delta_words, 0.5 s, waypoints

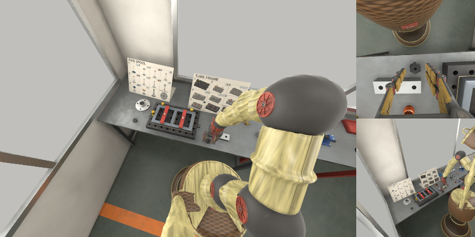R 228 829 293, 1 100 -1, -97 1 26, 60. Base. Camera 891, 0 87 49, 100 0 0

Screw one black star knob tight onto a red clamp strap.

R right 2 down 33 away 1 cw 1 B500500500
